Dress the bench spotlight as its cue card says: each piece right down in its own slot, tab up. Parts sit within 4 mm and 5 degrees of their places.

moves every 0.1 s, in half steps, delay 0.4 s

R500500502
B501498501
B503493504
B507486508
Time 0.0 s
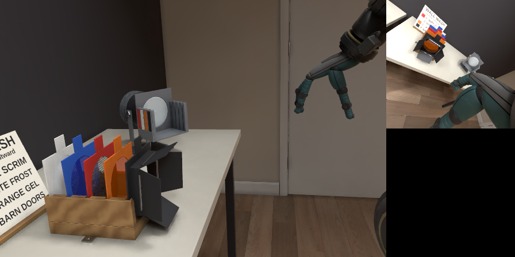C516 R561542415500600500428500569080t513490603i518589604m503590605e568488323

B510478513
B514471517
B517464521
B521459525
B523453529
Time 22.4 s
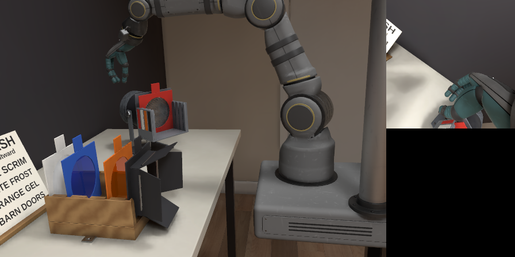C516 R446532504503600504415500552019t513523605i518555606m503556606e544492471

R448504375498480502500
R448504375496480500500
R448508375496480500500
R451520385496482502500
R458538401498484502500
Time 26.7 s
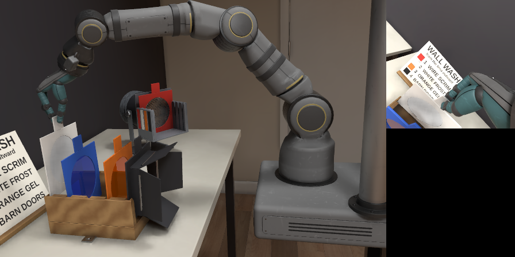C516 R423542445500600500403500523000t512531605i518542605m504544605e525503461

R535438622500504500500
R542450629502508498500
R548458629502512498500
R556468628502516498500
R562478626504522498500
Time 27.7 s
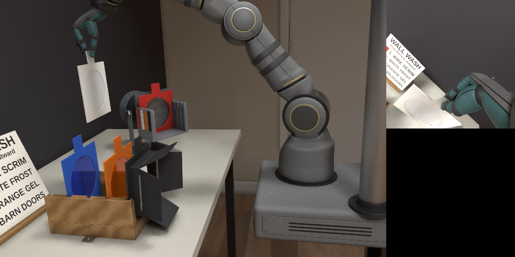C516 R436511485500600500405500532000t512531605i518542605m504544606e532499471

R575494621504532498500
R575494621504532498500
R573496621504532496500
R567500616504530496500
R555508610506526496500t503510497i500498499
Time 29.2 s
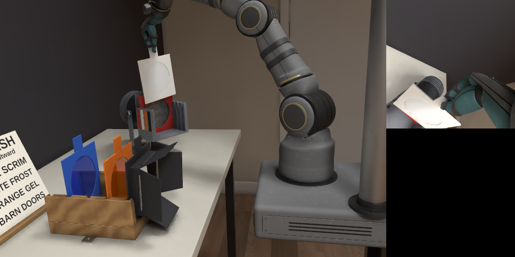C516 R468514548508600507433500574000t513531605i518542605m504544606e542498485

R498502500502504498500
R498504502502510498500
R496506502502514498500
R496506504502516500500
R498508502
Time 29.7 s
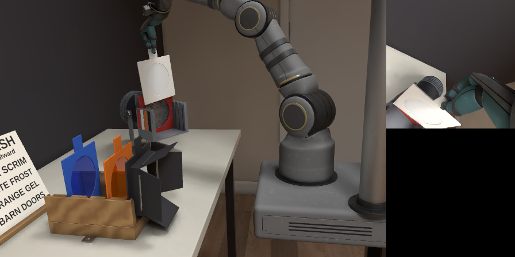C516 R467515548508599507433500574000t513531605i518542605m504544606e542498485

R500512502
R500512498
R498512498
R496510496
R494510496
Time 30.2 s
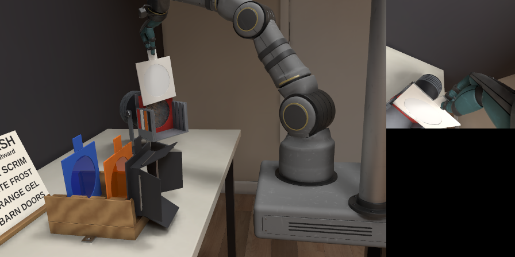C516 R467516549509599508440499580000t513531605i518542605m504544606e540498484

R492510494
R492510494
R496512496
R500514500498500500500
R502512502
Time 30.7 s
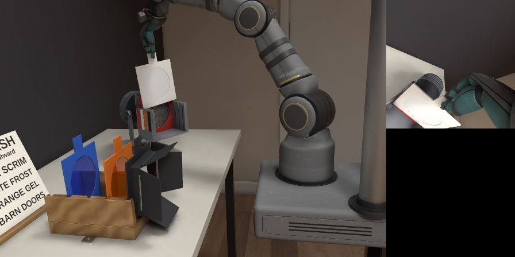C516 R467519548509599508440499580000t513532605i518542605m504544606e541497483

hold
hold
hold
hold
hold
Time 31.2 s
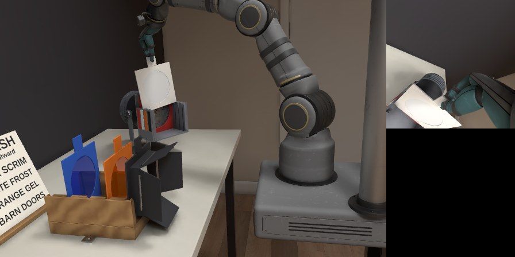C516 R466521548509599507440500580000t513532605i518542605m504544606e542497483

hold
R500500500
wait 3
R504508502502500506500
R510516503503500510500
R518526505503498516500
R520530505505498518500
R520536505507498520500
R516540503511498521500
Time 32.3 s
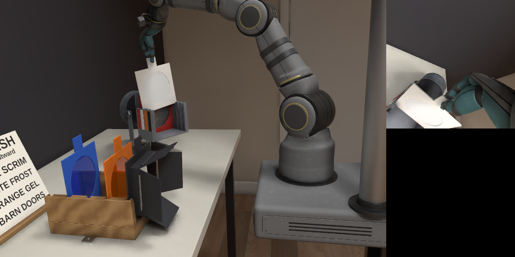C516 R466522548508599507440499580000t513532605i518543606m504544606e542497483

R512546501515498519500
R508548498517498517500
R508550498517500517500
R506548498517500515500
R504544498515500513500
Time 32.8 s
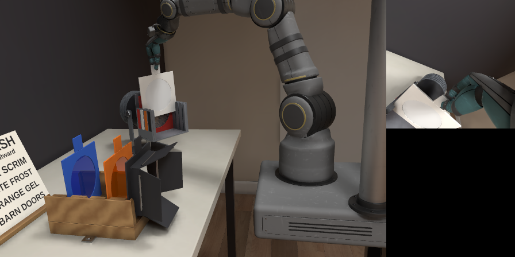C516 R469529549495599512440488579000t513532605i518543606m504544606e551492476

R502540498511500511500
R500534498
R500530498504498504500t502508498i499498499
Rt501503500i500499500m500499500
R502510498t500499500i500501500m500501500
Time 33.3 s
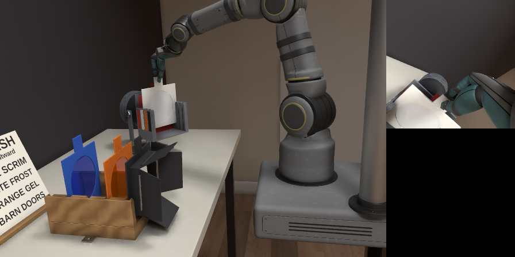C516 R471539549484596523442471576000t513532605i518543606m504545606e556489471

R502506496m500502500
R504506494t500498499i500502500
Rt500497500i500503501m500503500
Rt500494500i500507500m500505500
Rt500497500i500512499m500505499
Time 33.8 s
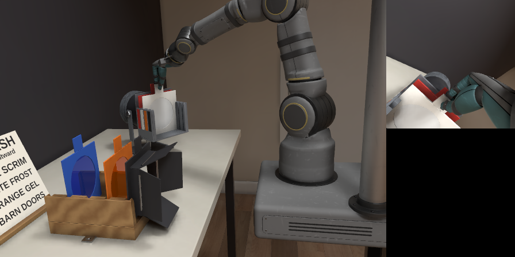C516 R471544548480594526442467575001t513531605i518544606m504545606e556489470

Rt500499500i499508497m500504499
Ri499504497m500502500
Ri500499499
R500490500t500497499i500500501m500504500
R500472498t500497500m500505500
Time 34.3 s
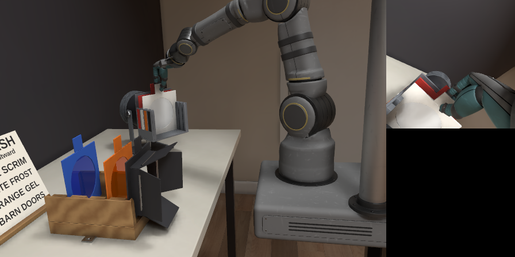C516 R471545548480594526442467575012t513526605i518551608m504551606e556489469

R501448490
R501424478498498498500m500501500
R499424450498492496500m500499500
R491442417496486494500
R485470389494480492500
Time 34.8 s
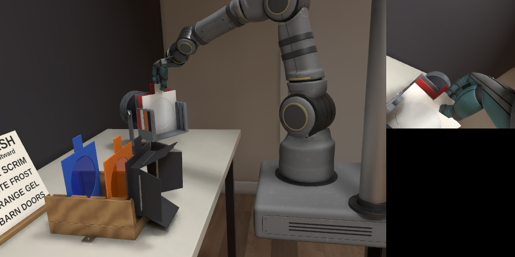C516 R471543547480594527442467575017t513525604i518555606m504555605e557489469

R480490375493478492500
R480498371493476490500
R480502369493476490500
R480502369493476490500
R480504369493476490500
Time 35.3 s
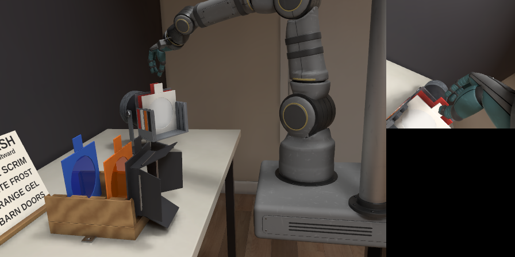C516 R471531536481595524437470571019t513523605i518555606m504555605e562488463

R478502370493476490500
R478502370493476490500e509502481
R478502370493478490500
R480502371493478490500
R480504369493476490500
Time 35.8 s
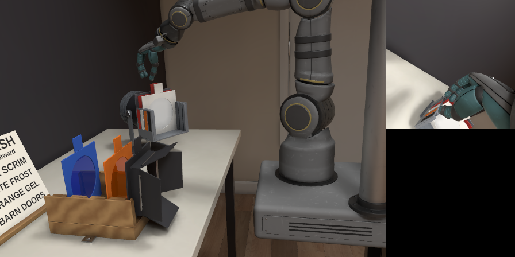C516 R467531508485597516424478561019t513523605i518555606m504555605e568488456

R480504371491476489500
R478504370491476489500
R478502370493476490500
R478504370493476490500
R480510373493476492500
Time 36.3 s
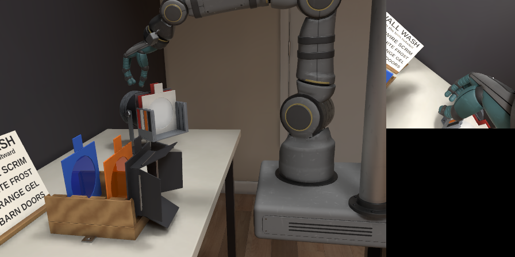C516 R463531480490599510413486548019t513523605i518555606m504555605e569488453

R481522385493480492500
R484540403494482494500
R488556429494486496500
R493568453
R495568476498496498500
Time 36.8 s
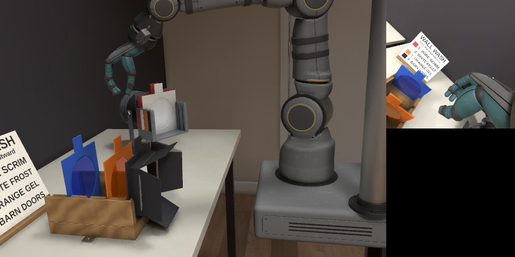C516 R459533452496600503406495532019t513523605i518555606m504555605e564488455

R497562488
R498544496
R500524500
hold
hold
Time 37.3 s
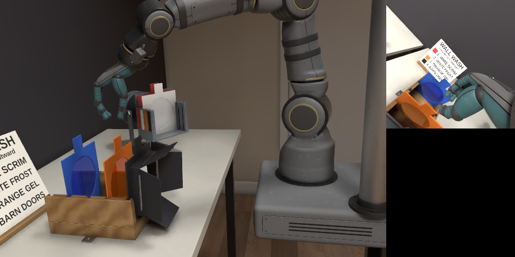C516 R456544437500600500403500524019t513523605i518555606m504555605e557488458

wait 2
R500508502498498500500t500504500i500495500m500497500
R502518502t500506500i500493500m500495500
R502530504t500506500i500493500m500495500
R502536502t500506500i500493499m500495500
R500534502t500505500i500493500m500495500
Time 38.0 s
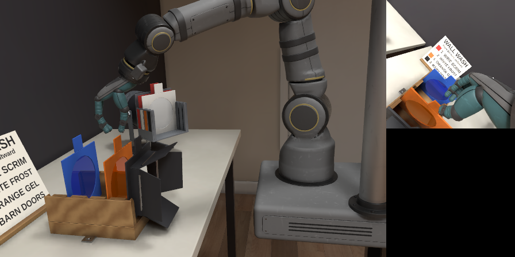C516 R456549436500600500403500524019t513523605i518555606m504555605e555489459

R500526502t500506500i500494500m500495500
R500516502i500497500m500495500
Rt500503499i500496499m500499500
Rt501507497i500495498m500500499
Rt501512495i499492497m500499498
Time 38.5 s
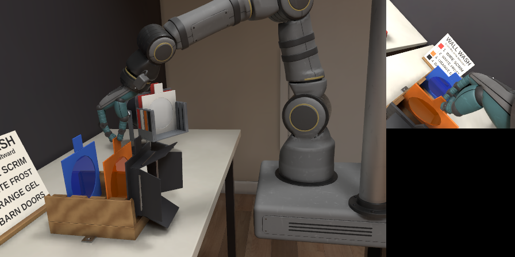C516 R457555436500600500403500523003t513531605i518546606m504548605e554489459

Rt501513495i499491496m500498498
hold
hold
R498488502t501511497
R496472502t501510497i499492497m500498500
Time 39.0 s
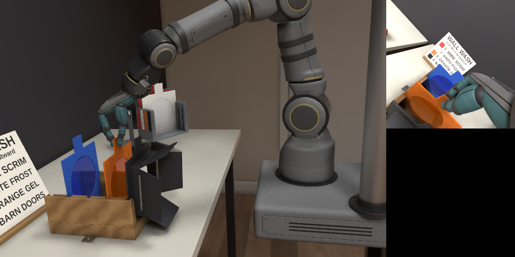C516 R457557436500600500403500523000t513533605i518544606m503545605e554489459

R494444504
R494418504
R496392506
R499378512t501509497
R504374528
R511382549
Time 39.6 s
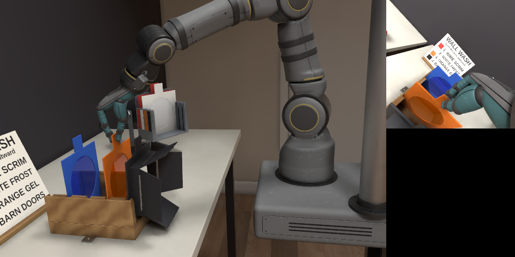C516 R456553436500600500403500523000t513533605i519544606m503545605e555489459

R518396573
R522414596
R525430612500502500500
R527442622500504500500
R526454628502508500500
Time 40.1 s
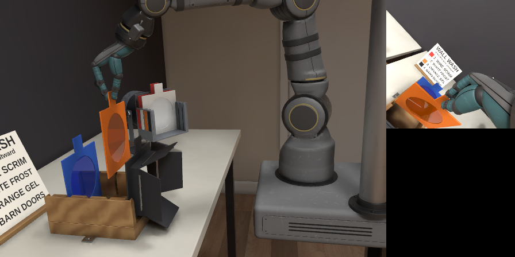C516 R456530440500600499403500523000t513533605i519544606m503546605e558488458

R526462632502514498500
R526472634502520498500
R526478634504524498500
R526486636504528498500
R526490636506530496500
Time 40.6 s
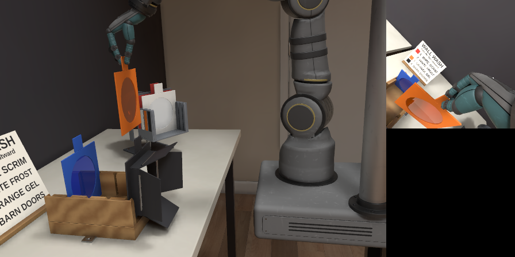C516 R462515462500600500403500524000t513533605i519544606m503546605e563488457

R524492638504532496500
R524494636504532496500
R524494638504534496500
R524496636506534498500
R522496636506532498500
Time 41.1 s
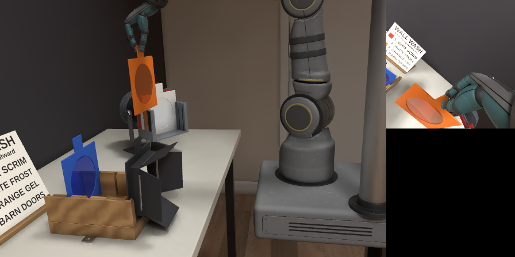C516 R467510490501600502409500541000t513533605i519544606m503546605e562488459

R518498631506532498500
R511504623506528496500
R503512610504524496500
R493520590504518496500
R486526569504512498500e471522544
